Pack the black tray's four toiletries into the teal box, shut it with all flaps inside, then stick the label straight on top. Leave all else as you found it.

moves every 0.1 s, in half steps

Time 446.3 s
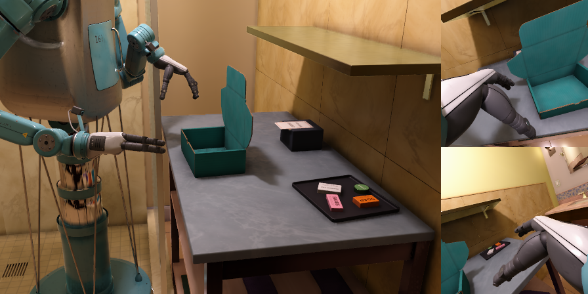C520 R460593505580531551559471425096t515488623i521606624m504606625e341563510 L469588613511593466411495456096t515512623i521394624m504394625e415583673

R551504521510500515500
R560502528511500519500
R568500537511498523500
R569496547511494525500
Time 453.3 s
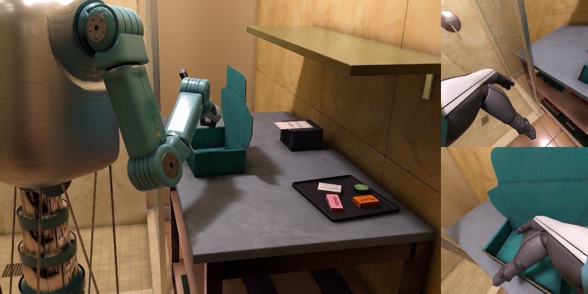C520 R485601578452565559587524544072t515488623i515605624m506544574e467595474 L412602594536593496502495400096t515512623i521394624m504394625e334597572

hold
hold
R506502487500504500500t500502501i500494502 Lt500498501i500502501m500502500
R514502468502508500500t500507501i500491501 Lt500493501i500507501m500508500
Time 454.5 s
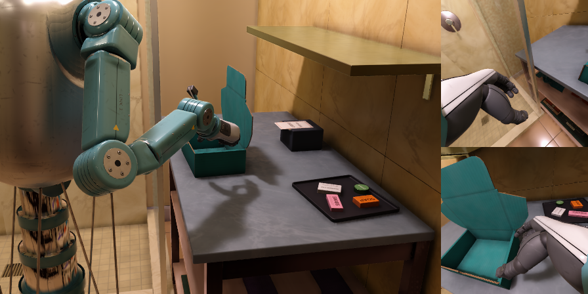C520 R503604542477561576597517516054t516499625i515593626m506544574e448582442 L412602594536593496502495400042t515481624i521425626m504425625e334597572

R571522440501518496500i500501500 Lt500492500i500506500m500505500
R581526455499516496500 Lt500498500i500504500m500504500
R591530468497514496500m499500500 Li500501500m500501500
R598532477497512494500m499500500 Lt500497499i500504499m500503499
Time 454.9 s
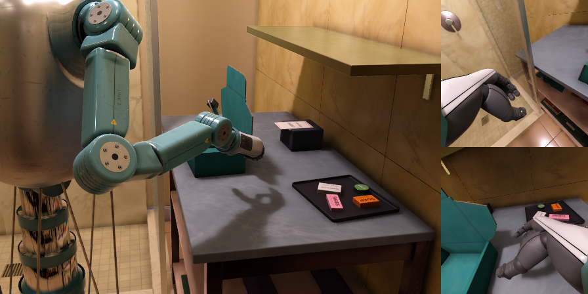C520 R520609531487561578599514505055t516499625i515594626m507543574e451579440 L412602594536593496502495400029t515476624i521432626m504432625e334597572

R598530481497514494500 Lt500498500i500501500m500501500
R600524481495516495500 Lt500498500i500502500m500501500
R601518483495518493500 Lt500495499i500503499m500502500
R601516485495520491500 Lt499500500i500499500m500499500
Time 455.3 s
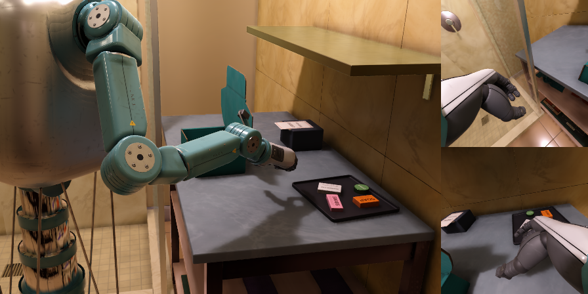C520 R542614527498564577599510494055t516499625i515594626m506543574e462581445 L412602594536593496502495400024t515473624i521435625m504433625e334597572

R601514485495522491500 Lt500501500m500499500
R601510485495524493500
R599508485495524493500e545514549
R591510486495520493500
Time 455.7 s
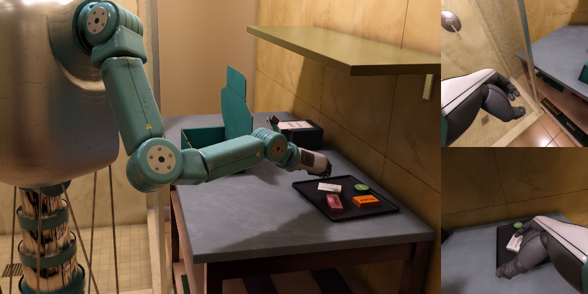C520 R564617523514566574597504478055t516499625i515594626m506543574e471585454 L412602594536593496502495400026t515474624i521433625m504433625e334597572

R567508491495516493500
R542504494497510494500
R520502497498506498500
hold
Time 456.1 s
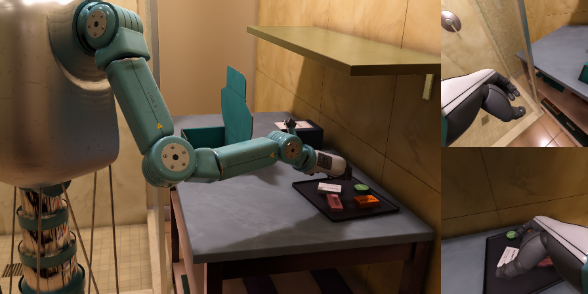C520 R575618521522567571595500470055t516499625i515594626m506543574e477586460 L412602594536593496502495400026t515474624i521433625m504433625e334597572

hold
hold
R501510504
R503522508t500502500i500498500
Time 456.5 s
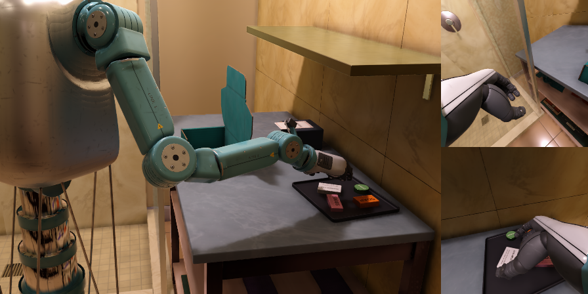C520 R575619522522567571595500470055t516499625i515594626m506543574e477586461 L412602594536593496502495400026t515474624i521433625m504433625e334597572

R504536512t500508500i500493500
R504542514t500501500i500499500
R501538510t500505500i500496500m500500499
R501526504m501500500
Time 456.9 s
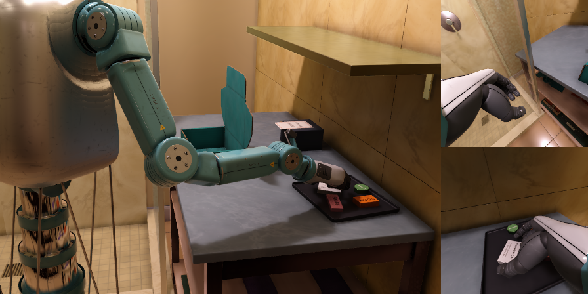C520 R576627524522567571595500470049t516503625i515590626m506543574e477588465 L412602594536593496502495400026t515474624i521433625m504433625e334597572

R500514500
Rt500504500i500496500
Rt499501500i500499500
R500502500t499505500i500495500m499500499
Rt499509500i500491500m499500497
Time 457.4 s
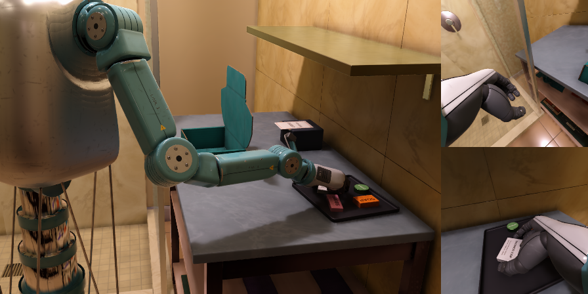C520 R576628524523567571595500470042t516508625i516586626m507543574e477588465 L412602594536593496502495400026t515474624i521433625m504433625e334597572

Rt499511500i500490500
Rt499511499i500490499m500500497
Ri500490499m500500497
Rm500500497
Rt500510499m500500497
Rm501500497
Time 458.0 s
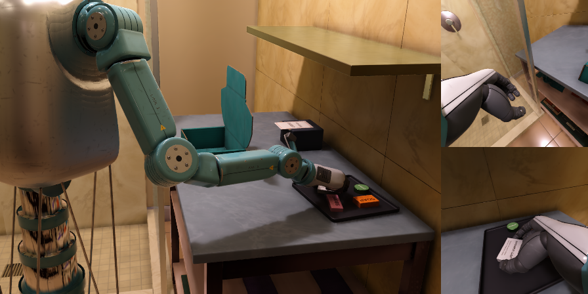C520 R576628524523567571595500470036t516512624i516582626m506544568e477588465 L412602594536593496502495400026t515474624i521433625m504433625e334597572

R500494500
R500486500m500500497
R502470500
R500462500
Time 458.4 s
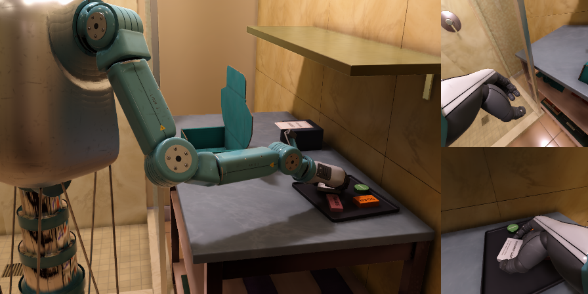C520 R576625524522567571595500470036t516512624i515582626m506544565e477588465 L412602594536593496502495400026t515474624i521433625m504433625e334597572

R500466500i501490499m500501498
R500476500
R500488500
hold
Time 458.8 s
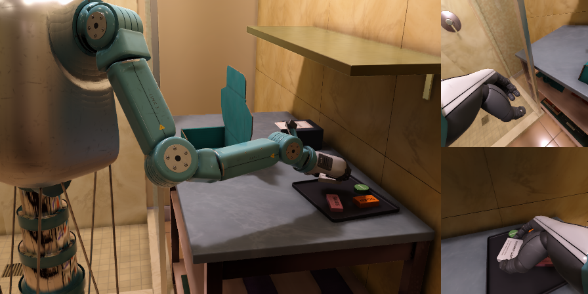C520 R576620524522567571595500469036t516512624i515582625m506545563e477587463 L412602594536593496502495400026t515474624i521433625m504433625e334597572

hold
R486496500500496500500
R466492501502494500500
R437488500502490500500
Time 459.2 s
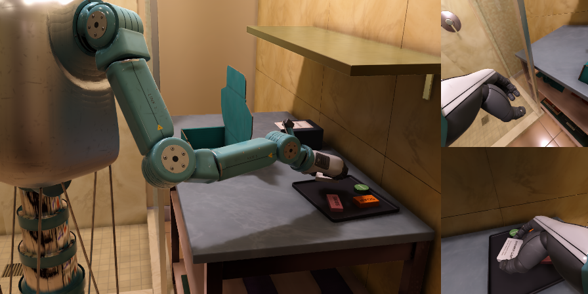C520 R573619524521567571596500472036t516512624i515582625m506545563e475587461 L412602594536593496502495400026t515474624i521433625m504433625e334597572

R413482501502488500500
R400480503502486500500
R396478504504484499500e434488446
R394478504504482501500
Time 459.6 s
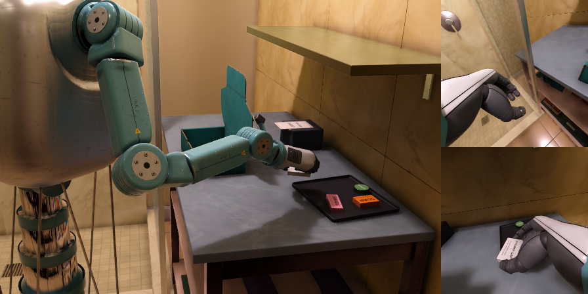C520 R552615525514566574598500481036t516512624i515582625m506545563e461587452 L412602594536593496502495400026t515474624i521433625m504433625e334597572

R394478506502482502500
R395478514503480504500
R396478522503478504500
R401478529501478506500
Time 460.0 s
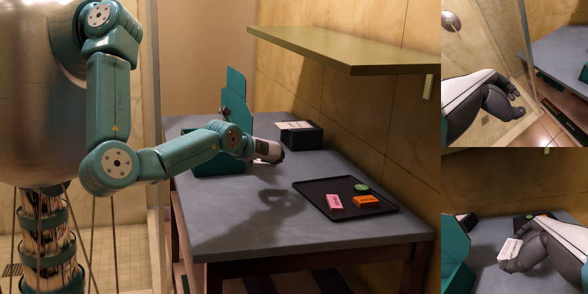C520 R529610528503565576600502495036t516512624i515582625m506545563e449583444 L412602594536593496502495400026t515474624i521433625m504433625e334597572

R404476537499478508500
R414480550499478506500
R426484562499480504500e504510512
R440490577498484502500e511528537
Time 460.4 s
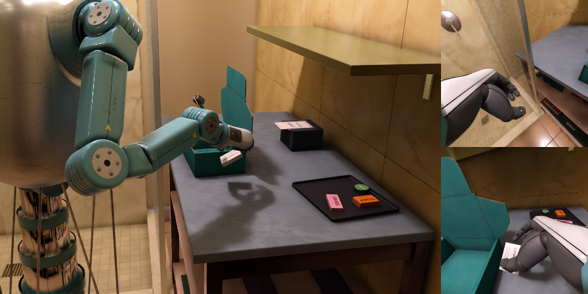C520 R510605538489565575599506510027t516518624i516575625m506545563e445583443 L412602594536593496502495400026t515474624i521433625m504433625e334597572

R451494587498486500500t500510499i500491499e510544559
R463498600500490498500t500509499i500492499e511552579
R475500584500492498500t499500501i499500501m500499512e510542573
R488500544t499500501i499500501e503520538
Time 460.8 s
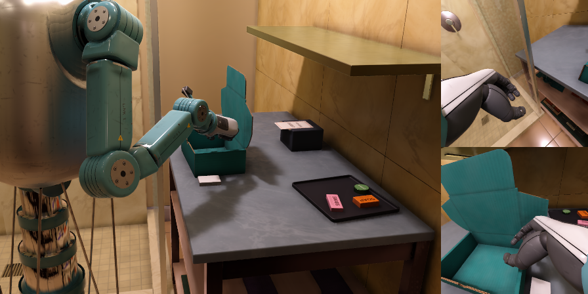C520 R502605558484566573598505517014t516527623i516567624m506544566e447592458 L412602594536593496502495400026t515474624i521433625m504433625e334597572

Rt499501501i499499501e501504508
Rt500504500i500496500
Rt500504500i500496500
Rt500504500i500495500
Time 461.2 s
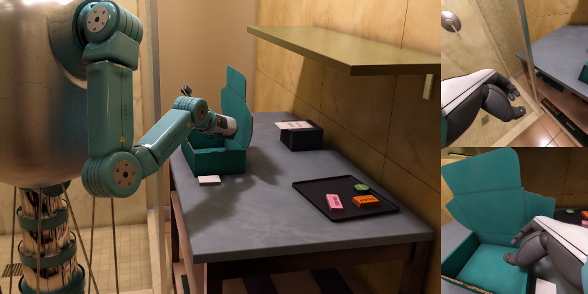C520 R501605559483566573598505518011t515529624i515565625m506543574e448593459 L412602594536593496502495400026t515474624i521433625m504433625e334597572

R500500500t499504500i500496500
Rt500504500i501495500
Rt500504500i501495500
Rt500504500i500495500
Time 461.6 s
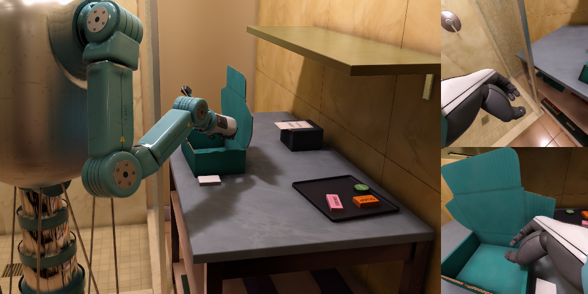C520 R501605559483566573598505518003t515533624i516560625m506544574e448593459 L412602594536593496502495400026t515474624i521433625m504433625e334597572

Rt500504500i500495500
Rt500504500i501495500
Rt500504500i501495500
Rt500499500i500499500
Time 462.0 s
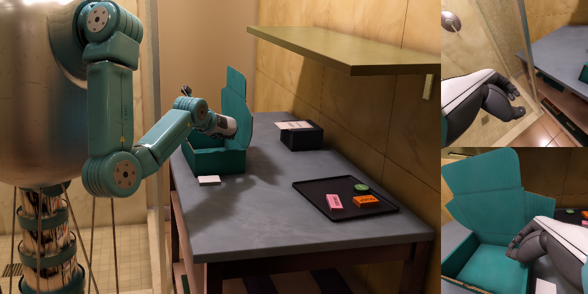C520 R501605559483566573598505518000t515538624i517554626m506544574e448593459 L412602594536593496502495400026t515474624i521433625m504433625e334597572

R496500484502498498500t500492500i499510500
R493500463504494497500t500486500i499516500
R487504435503492496500t500483500i499519500
R482510414505494495500t500482500i499519500
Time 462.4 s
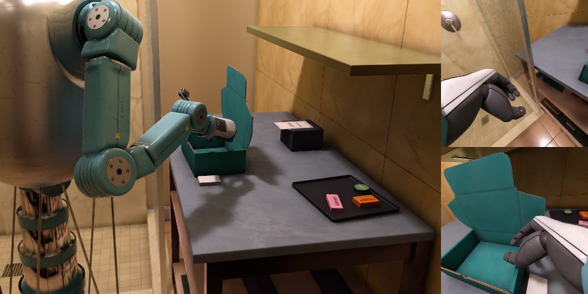C520 R499605551482565574598503522015t515526624i516568626m506544575e446587449 L412602594536593496502495400026t515474624i521433625m504433625e334597572

R481532418503500496500t500482500i500518500
R485556433498506498500t500482500i500518500
R488562455496508499500t500487500
R493552475496506499500t500501500i500498500
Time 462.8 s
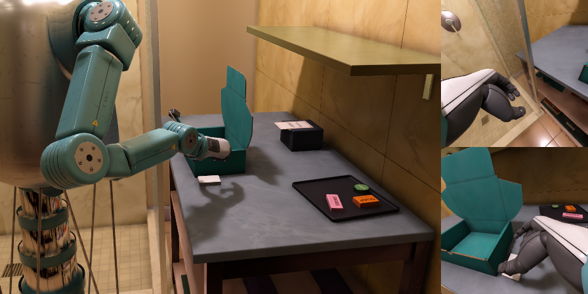C520 R496615537485566574598501519048t515504625i515590626m506544575e436577438 L412602594536593496502495400026t515474624i521433625m504433625e334597572

R494530489496504499500t500499500i500499500
R497512496t500495500i500505500
hold
Ri500504499
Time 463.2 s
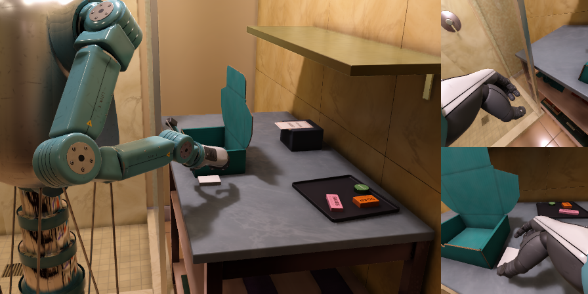C520 R495619535487567573598500517053t515501625i515593626m506544575e433577439 L412602594536593496502495400026t515474624i521433625m504433625e334597572

hold
hold
hold
R501510504
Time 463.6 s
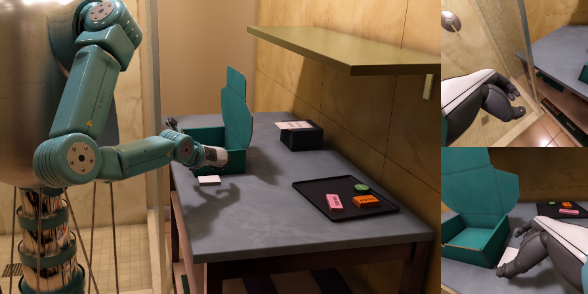C520 R495619535487567573598500517054t515500625i515594625m506544575e433577439 L412602594536593496502495400026t515474624i521433625m504433625e334597572

R499522508t500501500i500496500
R498534512t500507500i500494500
R498542512t500510500i500494500
R499538508t500503499i500494500
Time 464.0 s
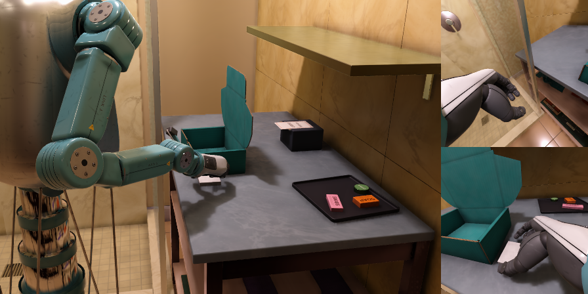C520 R495627538487567573598500517044t515507625i515588625m506544575e433580442 L412602594536593496502495400026t515474624i521433625m504433625e334597572

R500528502t500503499
R500514500t500501500i500496500
R500504500t500507500i500493500m500500498
Rt500502500i499500500m500500499
